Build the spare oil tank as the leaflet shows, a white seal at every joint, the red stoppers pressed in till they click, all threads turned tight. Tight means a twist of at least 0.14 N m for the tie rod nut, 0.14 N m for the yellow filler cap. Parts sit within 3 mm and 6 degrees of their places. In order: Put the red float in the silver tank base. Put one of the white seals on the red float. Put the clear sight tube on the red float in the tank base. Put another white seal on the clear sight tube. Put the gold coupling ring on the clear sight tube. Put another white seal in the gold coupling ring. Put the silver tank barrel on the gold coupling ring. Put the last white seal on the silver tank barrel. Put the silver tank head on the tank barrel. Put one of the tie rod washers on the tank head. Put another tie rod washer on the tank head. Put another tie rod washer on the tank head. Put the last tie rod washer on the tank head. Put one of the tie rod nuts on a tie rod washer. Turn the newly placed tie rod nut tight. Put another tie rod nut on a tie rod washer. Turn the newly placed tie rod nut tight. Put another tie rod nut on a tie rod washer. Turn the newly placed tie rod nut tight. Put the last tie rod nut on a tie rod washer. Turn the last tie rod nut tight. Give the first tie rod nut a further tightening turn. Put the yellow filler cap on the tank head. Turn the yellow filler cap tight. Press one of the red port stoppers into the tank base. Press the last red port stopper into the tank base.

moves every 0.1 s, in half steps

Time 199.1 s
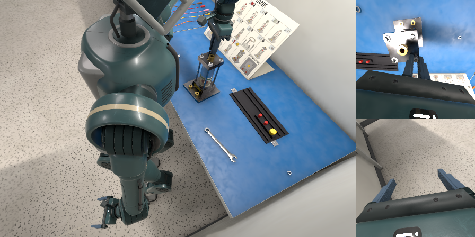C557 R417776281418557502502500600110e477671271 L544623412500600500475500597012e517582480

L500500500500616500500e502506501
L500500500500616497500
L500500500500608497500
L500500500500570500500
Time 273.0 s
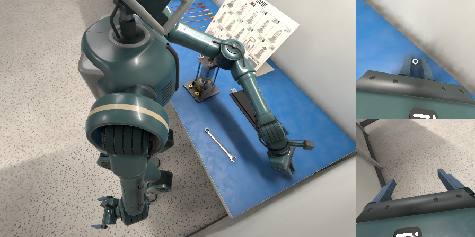C557 R417776281418557502502500600110e478671271 L617668301559571461445500417021e554608388

hold
L500504500500500500486
hold
hold
hold
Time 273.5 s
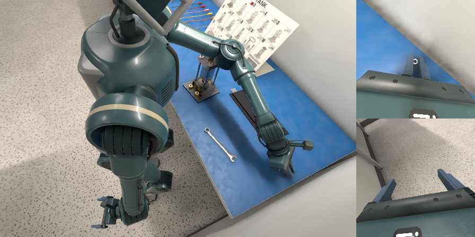C557 R417776281418557502502500600110e478671271 L617668301559570460444500417012e554608388

hold
hold
L500484510503494500500
L496466522502488501500
L487452540500478500500
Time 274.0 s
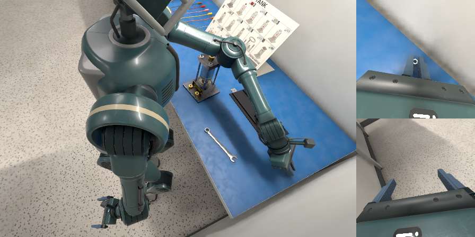C557 R417776281418557502502500600110e478671271 L617665303560571463448500415012e555605390

L476454560500468500500
L473454568500462500500
L472456569500460500500
L469456570500460500500e505460529
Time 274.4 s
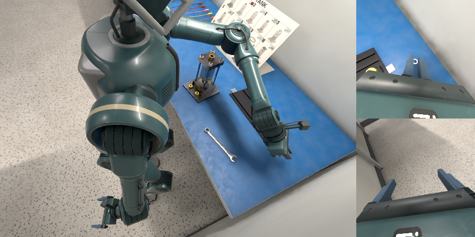C557 R417776281418557502502500600110e478671271 L613656314567570477467500406012e557597398

L467454568500460500500e502456527
L466454567499460502500
L464456566500460503500
L463458567502460501500
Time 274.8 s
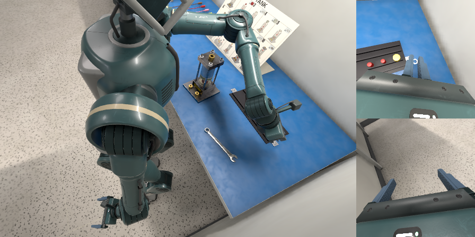C557 R417776281418557502502500600110e477671271 L605645330571570498498500400012e558589404

L460456568500460500500
L459458567500460500500
L457458565502460501500
L455458564502460501500
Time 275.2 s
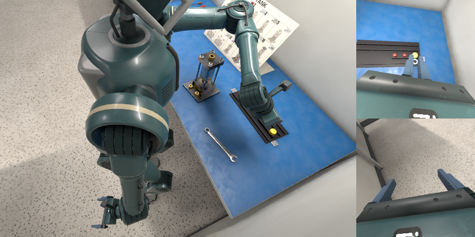C557 R417776281418557502502500600110e477671271 L596636344569570518525500403012e557584408

L453460564500460500500e492460514
L451460566500460500500e486442512
L449462566500460503500e480430510
L445462564500460503500e475428509
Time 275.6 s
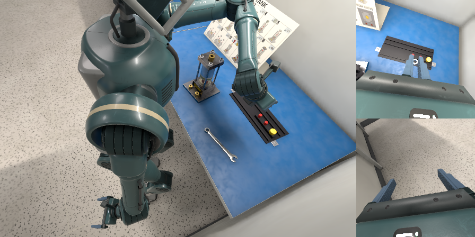C557 R418776281418557502502500600110e477671271 L586628357562570536551500414011e555573411

L445464564499460502500e471430511
L444468563500460500500e467432510
L441470563500458500500e463430509
L438472561499458502500e460432509
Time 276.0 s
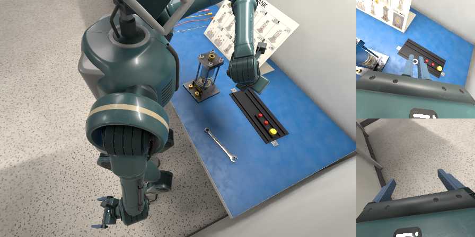C557 R417776281418557502502500600110e478671271 L575621370550570551572499431011e548559413

L436472559499460502500e455432513
L435476558499460502500e450436509
L433480557499460502500e445438508
L432486556499458502500e444440507
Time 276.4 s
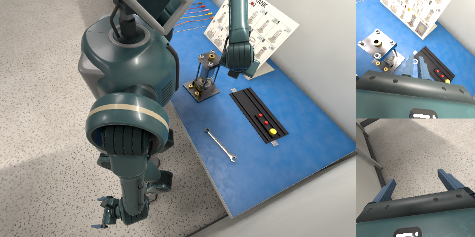C557 R417776281418557502502500600110e477671271 L563616381536570562587499451011e538545416

L430490555499460502500e439444506
L427494552499460502500e438448502
L425500551500460500500e439454501
L426504549500460500500e455468509
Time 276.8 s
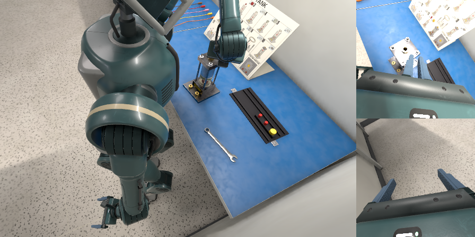C557 R418776281418557502502500600110e477671271 L549614392517571569597499477011e525534417

L429508546499462502500e470482520
L439510536499468502500e477488517
L454510527500476500500e470486502
L475504513500486500500e477488497
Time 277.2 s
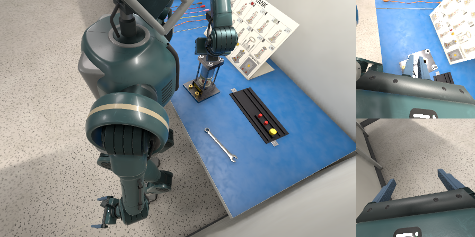C557 R417776281418557502502500600110e478671271 L534616401498571571600499503012e519531419

Le490494497
L500500500
hold
hold
hold
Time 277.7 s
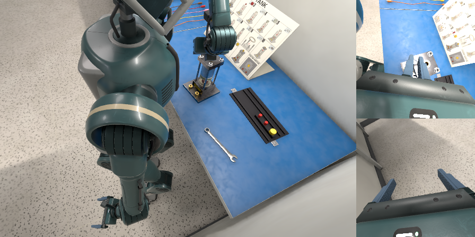C557 R418776281418557502502500600110e478671271 L533616402496571571600499506011e517530419

hold
L500506510
L498510519499502502500
L497514520
L499514514
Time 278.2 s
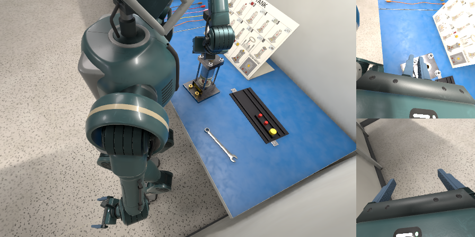C557 R417776281418557502502500600110e478671271 L532618405497571570600500505011e517530421

L499512507e499500492
L500510503e497498488
L500508500e498498486
L500510500
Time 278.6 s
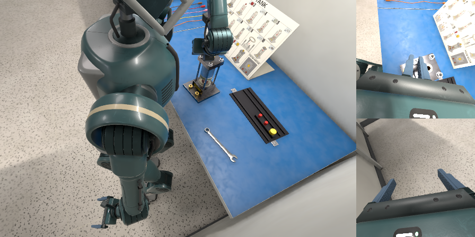C557 R417776281418557502502500600110e477671271 L532620406497571570600500505011e517530420

hold
hold
hold
L500500500501500498510
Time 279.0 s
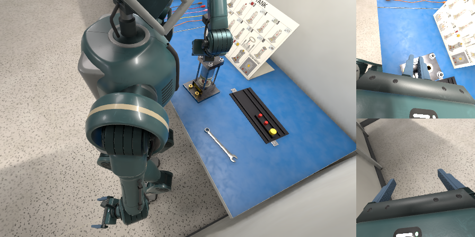C557 R417776281418557502502500600110e477671272 L532621406496571570600500505011e518530419

L500500500501500498507
L500500500500500500500
hold
hold
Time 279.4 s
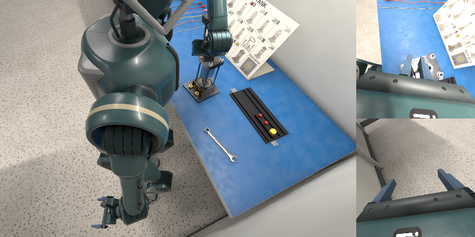C557 R417776281418557502502500600110e477671272 L532621406497571571600500505018e518530419

hold
L500502500486500499500
L501502498473500499500
L500502500464502497500
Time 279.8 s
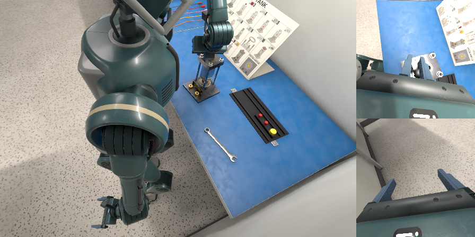C557 R417776281418557502502500600110e477671271 L532621406497579561600500505018e516530425

L500502497463502499500
L501502496461500498500
L500504497463500499500e482534598
L500504497463500499500e492552605
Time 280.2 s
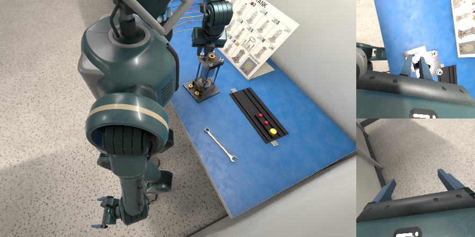C557 R417776281418557502502500600110e477671271 L532622405498593537600500505018e511534444

L500504497463502499500e494564606
L501504496461500498500e492572602
L499504494464500497500e492578592
L500502497466500499500
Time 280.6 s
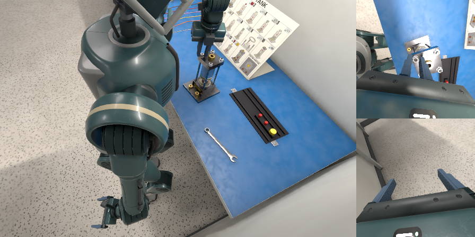C557 R417776281418557502502500600110e477671271 L532623404499599511600500505018e510549466

L500502497471500498500e479566562
L501500498483500499500
hold
hold
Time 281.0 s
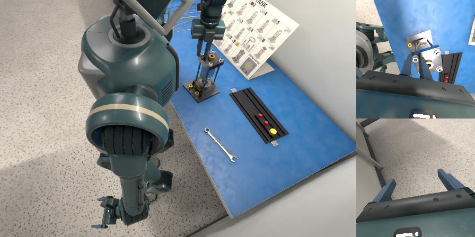C557 R417776281418557502502500600110e478671271 L533623404500600500600500505018e507558474

hold
L500502500500500500490
L500504500500504500500
L500504500500526500500
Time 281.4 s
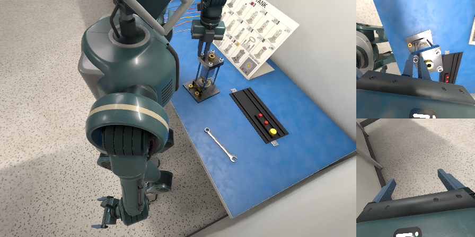C557 R417776281418557502502500600110e478671271 L533623404500600500600500502012e507558474

L500502500500554500500
L500502500500584500500
L500502500501604498496e512516504
L500502500501614498500
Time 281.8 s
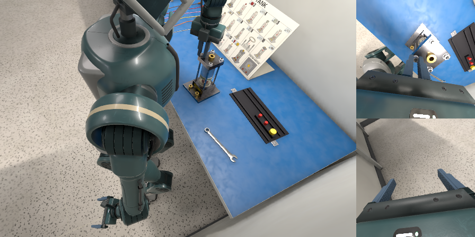C557 R417776281418557502502500600110e478671271 L533623404500600500588500453012e509561475

L500502500501616498500
L500502500500616500500e512518504
L500502500500616500500
L498502499500616500500
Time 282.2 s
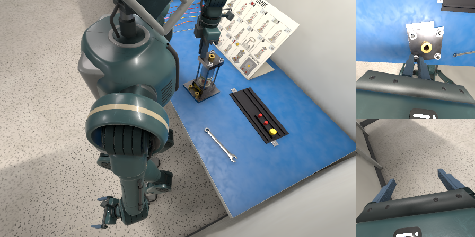C557 R417776281418557502502500600110e478671271 L533623404500600500514500401012e512565476

L498502499500616500500e510516503
L498502499500616500500
L498502499498614499500
L498502499498614499500e508516503
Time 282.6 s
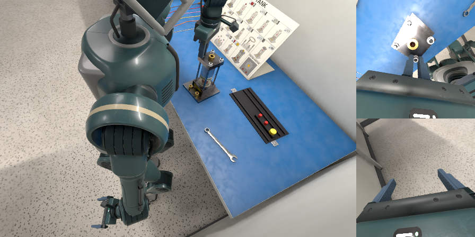C557 R417776281418557502502500600110e478671271 L533623404500600500437500422012e514569477

L498502499500614500500
L498502499501614498500
L498502499500614500500e509514502
L498502499500614500500
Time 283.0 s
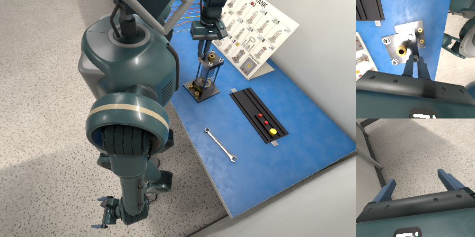C557 R417776281418557502502500600110e477671271 L533623404500600500400500493012e516571477

L498502499500614500500
L498502499500614500500e507512501
L498502499500616500500
L498502499500616500500
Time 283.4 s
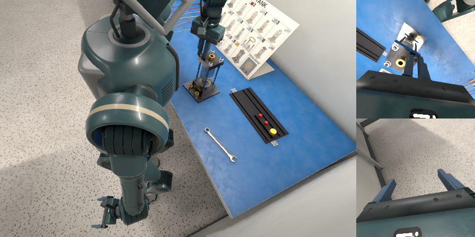C557 R417776281418557502502500600110e477671271 L533623404500600500420500560012e518574477

L498502499500616500500e507512501
L498502499500614500500
L498502499500614500500
L498502499500614500500e508512499
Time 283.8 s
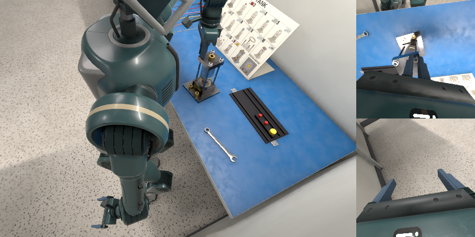C557 R418776281418557502502500600110e477671271 L533623404500600500500500600012e519577477

L498502499500614500500
L498502499500616500500
L498502499500608500500e507514501
L498502499500570500500
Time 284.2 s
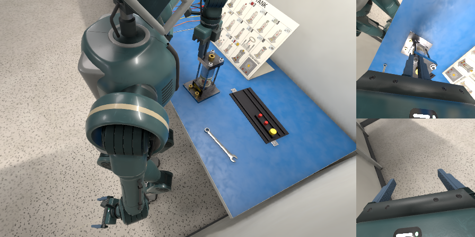C557 R417776281418557502502500600110e477671272 L533623404500600500570500571012e521580477

hold
hold
L498502499500500500500
L498502499500500500510
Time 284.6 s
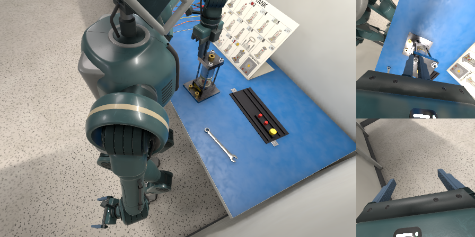C557 R417776281418557502502500600110e477671271 L533623404500600501574500568012e521580477

L498502499500498500507
L498502499500488500500
L500500500500450500500
L500500500500410500500e492486501
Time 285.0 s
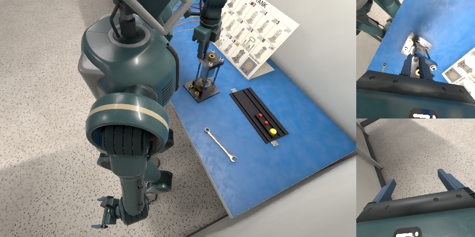C557 R417776281418557502502500600110e477671271 L533624404500600501556500583019e521580477

L500498500500388500500
L500498500500384500500
L500500500499384502500e491486498
L500500500500384500500
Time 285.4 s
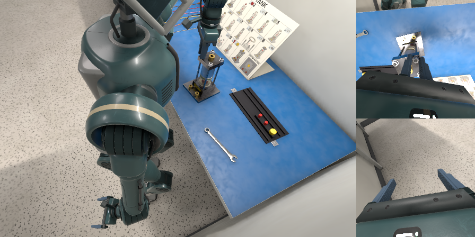C557 R418776281418557502502500600110e478671271 L533624404499600500477500597019e519577477

L500500500500384500500
L500500500500384500500e493488499
L502500501500384500500
L500500500500384500500e489484501
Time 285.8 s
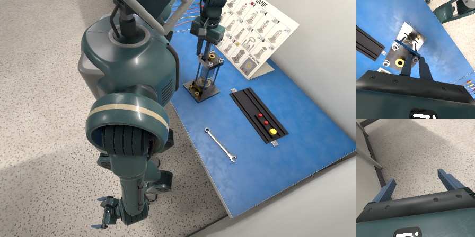C557 R417776281418557502502500600110e478671271 L533623404500600501418499557019e518574477

L500500500500384500500
L500500500500386500500
L501500498498386499500e490486500
L500500500497384500500
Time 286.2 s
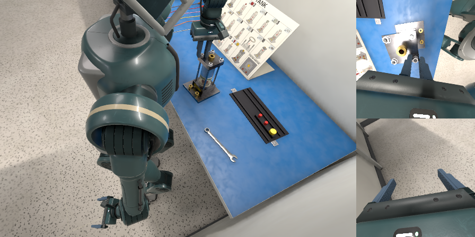C557 R417776281418557502502500600110e478671271 L533624404500600500402500478019e516571477

L500500500499384502500e488482499
L500500500500384500500
L500500500500384500500
L500500500500384500500e490484497
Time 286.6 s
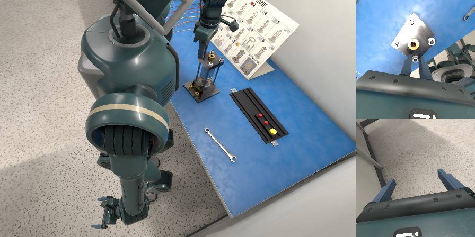C557 R417776281418557502502500600110e477671271 L532624404500600500460500408019e514568477

L500500500499384502500
L500498500499384502500
L500500500499384502500e490484497
L500500500500384500500
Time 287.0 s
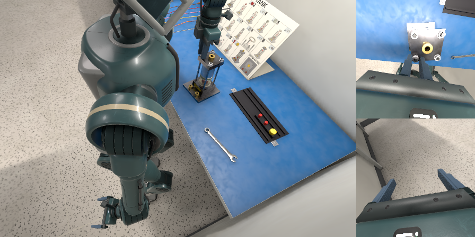C557 R418776281418557502502500600110e478671271 L533624404500600500531500405019e512565476

L500500500502384501500e488476493
L500500500500388500500
L502500501500408500500
L500500500499432502490
